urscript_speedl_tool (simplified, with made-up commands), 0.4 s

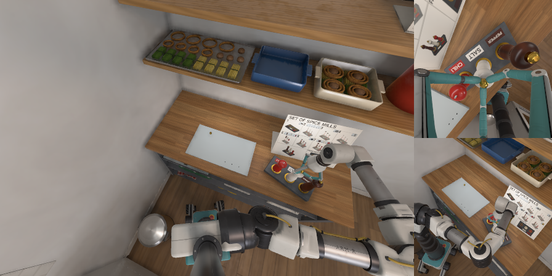R 528 861 246, 0 100 1, -30 1 -95, 13, tips 0 -12 167, 12 7 166, -11 7 167. Base. Camera 1010, -1 87 49, 100 1 0

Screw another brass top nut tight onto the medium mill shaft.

speedl(in_tool([0.004, 0.001, -0.002, 0.01, -0.01, 2.16]), a=5)
rq_move(255)
set_thumb([0.000, 0.000, 0.000])
set_index([0.000, 0.000, 0.000])
set_middle([0.000, 0.000, 0.000])
set_base([0.000, 0.000, 0.000])
